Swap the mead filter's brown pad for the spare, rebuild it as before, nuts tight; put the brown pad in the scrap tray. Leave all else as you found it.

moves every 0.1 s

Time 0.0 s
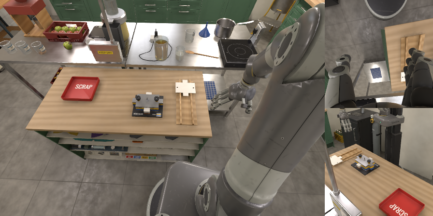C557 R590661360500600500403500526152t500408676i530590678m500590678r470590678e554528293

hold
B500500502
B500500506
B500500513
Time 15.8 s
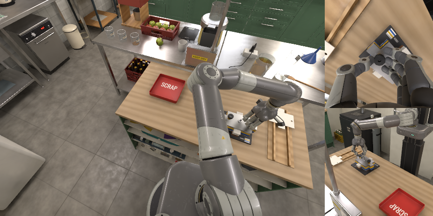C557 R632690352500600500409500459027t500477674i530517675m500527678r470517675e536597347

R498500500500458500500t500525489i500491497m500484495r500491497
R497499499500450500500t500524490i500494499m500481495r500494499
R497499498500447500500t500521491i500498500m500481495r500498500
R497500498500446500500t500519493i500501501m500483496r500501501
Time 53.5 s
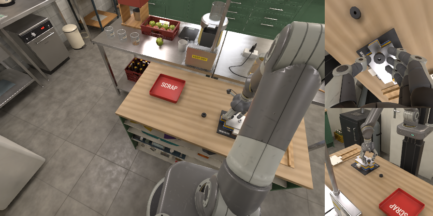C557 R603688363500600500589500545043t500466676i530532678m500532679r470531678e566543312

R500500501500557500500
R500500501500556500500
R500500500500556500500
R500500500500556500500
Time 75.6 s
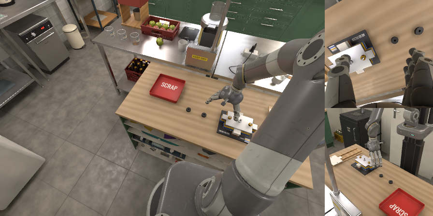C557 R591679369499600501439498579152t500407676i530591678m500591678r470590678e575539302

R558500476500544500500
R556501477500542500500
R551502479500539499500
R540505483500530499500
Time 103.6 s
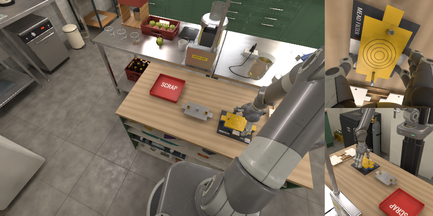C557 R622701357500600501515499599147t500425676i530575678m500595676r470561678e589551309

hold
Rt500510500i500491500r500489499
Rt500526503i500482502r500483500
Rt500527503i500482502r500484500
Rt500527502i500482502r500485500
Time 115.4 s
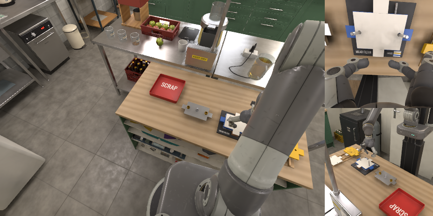C557 R612693342500600500592500462049t500463659i530622659m500535661r470625656e568540308

R500531500500500499500
R500526500
R500519500
R500513500
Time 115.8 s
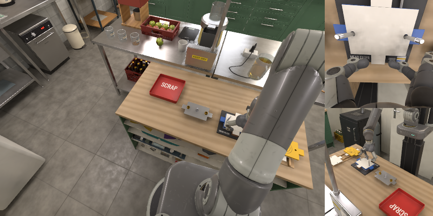C557 R612704342500600500593500462049t500463659i530622659m500535661r470625656e573547315

R500509500
R500505500
R500502500
hold
hold
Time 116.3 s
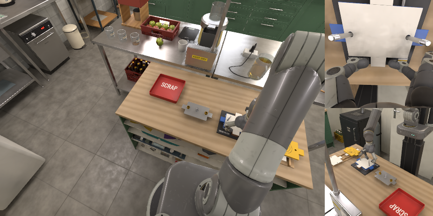C557 R612706342500600500593500462049t500463659i530622659m500535661r470625656e574549316

Rt500505499i500502498m500495499
Rt500512499m500488499
hold
Rt500506500i500503497m500495500
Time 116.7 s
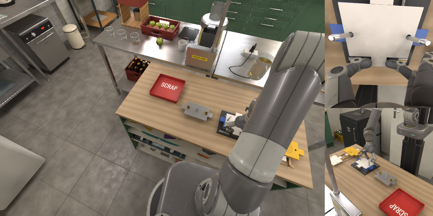C557 R612706342500600500593500462032t500471658i530621660m500527660r470625656e574549316

Rt500499499r500499501
Rt500501498i500502498m500495497r500497503
Rt500502498i500501499r500494505
Rt500503499i500501499m500495498
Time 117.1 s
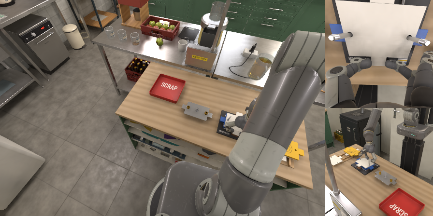C557 R612706342501600500593500462032t500470658i530620662m500526659r470621660e574549316

Rt500504499i500501499
Ri500500499m500494498r500496503
Rt500505498m500493498r500496503
hold
R500499500t500506498i500503498m500491497r500497502
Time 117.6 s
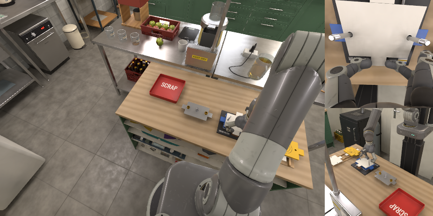C557 R612706342500600500593500462032t500470658i530615666m500526660r470616664e574549316

R499497500t500507497m500490496r500497502
R499494500
R500491500t500508497i500502499m500488495r500497502
R500485500
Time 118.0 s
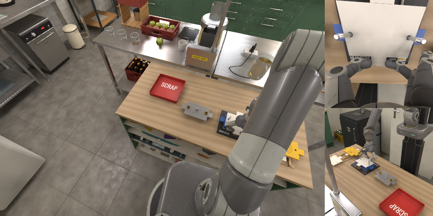C557 R611703342501600500592499462032t500471658i530617664m500526660r470613666e573547314

R500480500t500509496m500487494r500497502
R500477500i500498502m500486494
R500475500t500510496i500496503m500485494r500498502
R500474500
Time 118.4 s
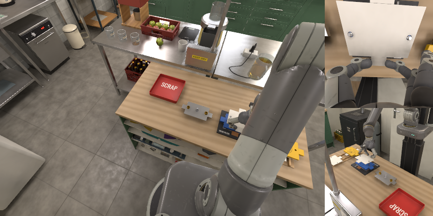C557 R611693342501600500592500462032t500471658i530615665m500526660r470610668e568541309

R500474499t500511495m500483493r500497502
R502477499i500498501m500482492
R505481497t500512494i500497502m500481491
R515485491499500501500t500513494i500497502r500498501
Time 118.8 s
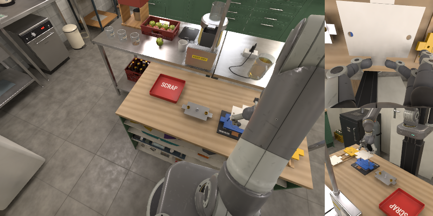C557 R613683341501600500593499462031t500471658i530612667m500526661r470607670e564536304

R524489485i500495503m500480490r500497502
R534493479498500501500t500514494m500479490r500496502
R541496475t500514493i500496502m500478489r500496502
R545499473498500500500i500495503r500496502
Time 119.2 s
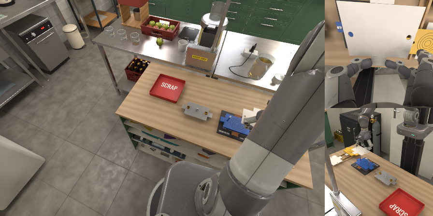C557 R627679333499600498593500462031t500471659i530607670m500526661r470603672e571536301

R545500472498500500500t500515492i500494503m500477488r500497502
R544500472498500501500i500494503m500476487r500496502
R544500472498500501500t500516492i500494503r500495502
R544501473498500500500i500495503r500495502e527511493
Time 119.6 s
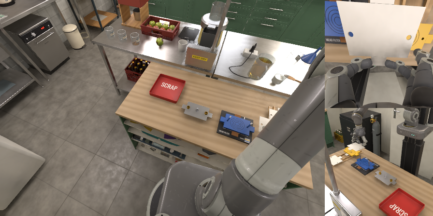C557 R647679320498600495593500462031t500471659i530600674m500526661r470599674e582540300

R542503473i500495502e527512493
R539508475499500500500
R534515479498500500500
R525525484
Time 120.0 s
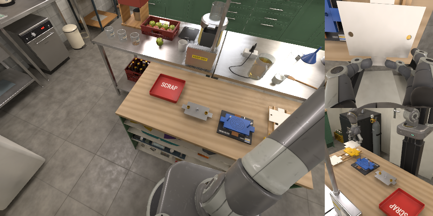C557 R664683309497600492593500462031t500471659i530595676m500526661r470596675e595547299

R517531489
R510531494t500515492m500477488r500498501
R505528498
R501521500
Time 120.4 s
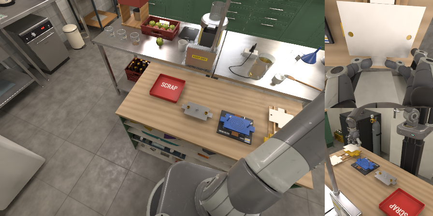C557 R669696306497600492593500462031t500471659i530595676m500526661r470595676e604557300

R500512499
R500505499
R499501500
hold
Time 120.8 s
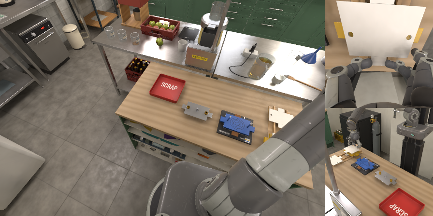C557 R670700306497600492593499462031t500471659i530595676m500526661r470594676e605558301

hold
hold
R500503500
R500506501500501500500
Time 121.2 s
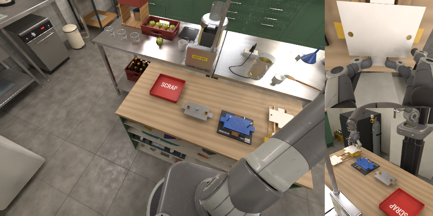C557 R669701306497600492592499462031t500471659i530595676m500526661r470594676e605559301

R499509502
R499510502
R499508501
R500505500
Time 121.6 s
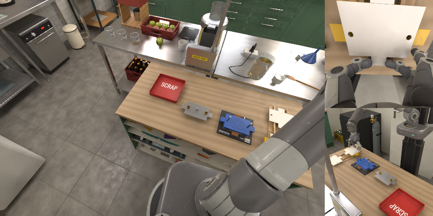C557 R669704307497600492592499461031t500471659i530595676m500526661r470594676e606561302

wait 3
Rt500511495m500482492
Rt500504499m500494498
Rt500499500m500501500
Rt500498500m500502500
Rt500496500m500504500
Rt500494500i500505498m500507500r500506497
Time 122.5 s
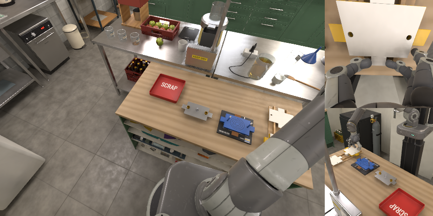C557 R669705307497600492592499461036t500469659i530595676m500528661r470595676e607561302

Rt500492500i500517491m500508500r500516491
Rt500494500i500520489r500517491
Rt500497500i500519488r500516490
Ri500514490r500513491
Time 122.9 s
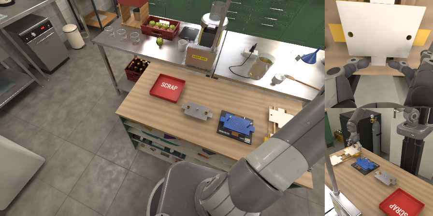C557 R669705307497600492592499461049t500463658i530617664m500535661r470613666e607561302

Ri500509492r500512491
Rr500509493
R500499500i500503497
R500495500
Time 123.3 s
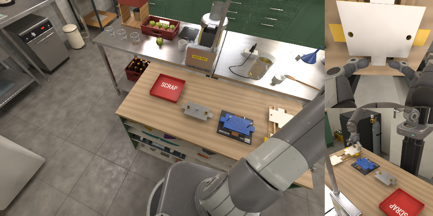C557 R669704307497600492592499461049t500463659i530624658m500535661r470623658e607561302

R500491500
R499481500r500501499
R499472500
R499466500500499500500
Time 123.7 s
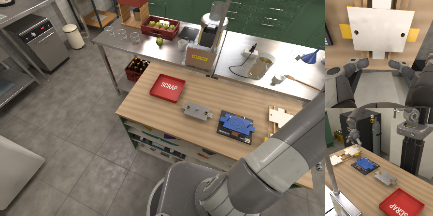C557 R669695307498600492592499462049t500463659i530624657m500535661r470624657e603556301

R497464503500497500500
R491467510500491500500
R483472518500482501500
R472481528501471501500
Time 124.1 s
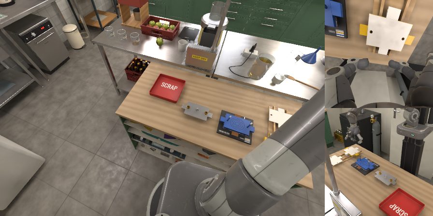C557 R664681313499600493598499482049t500463659i530624657m500535661r470625657e595547298

R464489538502461500500
R458495544502455500500
R456498547501452500500
R455500548501450501500
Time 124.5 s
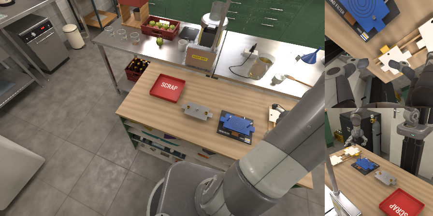C557 R645679332504600497586499551049t500463659i530624657m500535661r470625657e585540296

R455501548502451502500
R457501546502453502500
R461503542502456502500
R469507533501466502500
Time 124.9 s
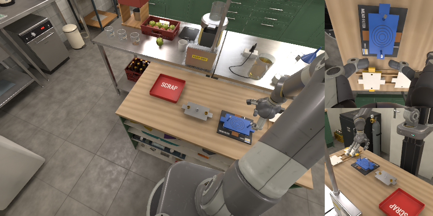C557 R628679350502600501538498592049t500463659i530624657m500535661r470625657e582539298

R479510523501477502500
R489510513501487501500
R496509505501495501500
R499505501
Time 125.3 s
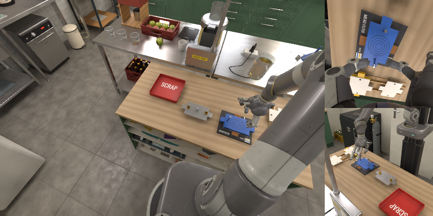C557 R622684357501600502515498599049t500463659i530624657m500535661r470625657e584542301

R500502499500500500500
hold
hold
hold
Rt500494507i500496504m500507506r500495504
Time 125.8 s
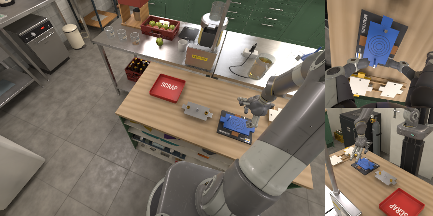C557 R622684357501600502515498599049t500463659i530624657m500535661r470625657e584542301

Rt500477517i500485512m500524516r500485512
Rt500459518i500474517m500543517r500474517
Rt500453511i500476516m500545510r500472517
Rt500467502i500479510m500530502r500479511
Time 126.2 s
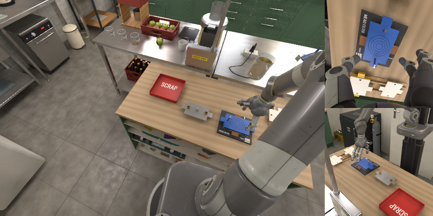C557 R622684357501600502515498599128t500426679i530602673m500577679r470601673e584542301

Rt500482497i500488505
Rt500494498m500504500
Rm500501500
Rt500502499i500499499m500506498r500501498
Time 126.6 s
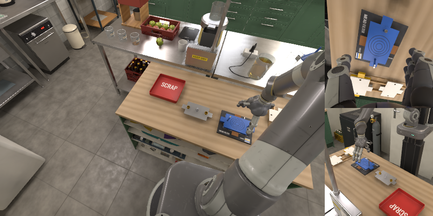C557 R622684357501600502515498599152t500408676i530590678m500591678r470591678e584542301

Rt500496496r500497500
Ri500498500r500496501
Rt500498498i500496500r500492502
Rt500502500i500495500
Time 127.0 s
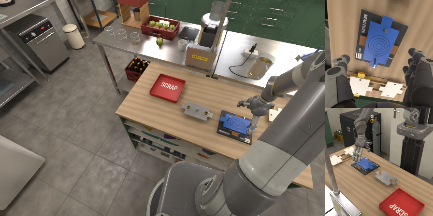C557 R622684357501600502515498599152t500406673i530588677m500596677r470587679e584542301

Rt500504501i500495500r500494501
Rt500504501i500494501r500495501
Rt500504501i500493501r500495501
Rt500504501i500494500r500495500
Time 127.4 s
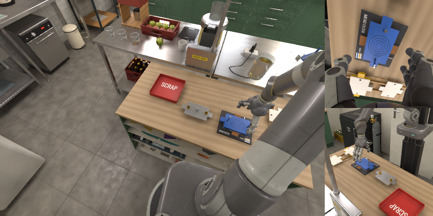C557 R622684357501600502515498599152t500411674i530580678m500596676r470579680e584542301

Rt500504501i500495500r500496500
Rt500504501i500497500r500496500
Rt500504501r500495500
Rt500504500r500495499
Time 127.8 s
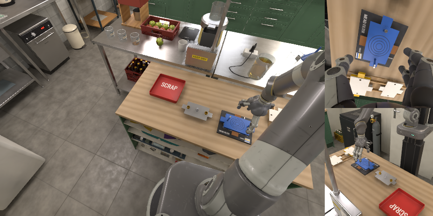C557 R622684357501600502515498599152t500415676i530575678m500596676r470574680e584542301

R500501500t500504500r500495499
R500504501t500505500r500495499
R500509501t500506500r500494499
R500514501t500506500r500494499
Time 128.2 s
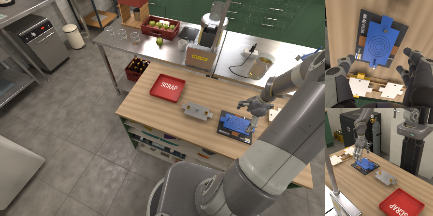C557 R622686357500600501515498599151t500421676i530575678m500596676r470566679e585543302

R500517500r500494499
R500518500
R500517500
R500517500
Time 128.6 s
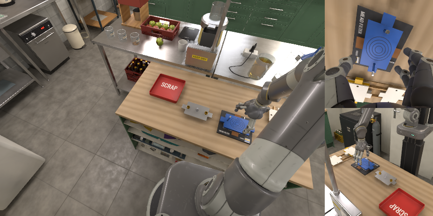C557 R622693357500600501515499599147t500425676i530575678m500596676r470561678e587547306

R500517500
R500517499
R500516500
R500512500
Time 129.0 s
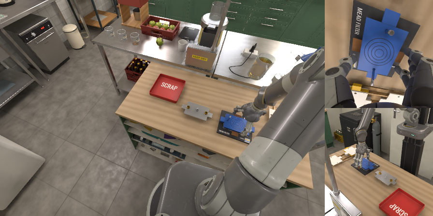C557 R622702357500600501515499599147t500425676i530575678m500596676r470561678e590552309

R500508500
R500507500
R500506500
R500503500
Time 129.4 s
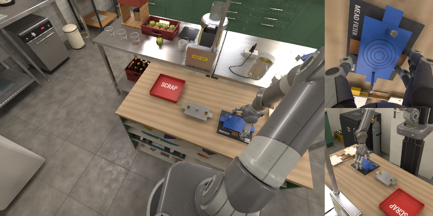C557 R622705357500600501515499599147t500425676i530575678m500596676r470561678e591554311

hold
hold
Rt500516502i500485502r500483500
Rt500527503i500482502
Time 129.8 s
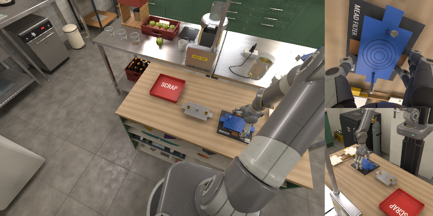C557 R622705357500600502515498599145t500428676i530572679m500596676r470558678e591554311

Rt500527503i500482502r500484500
Rt500527502i500482501r500484499
Rt500528501r500482498
Rt500528501
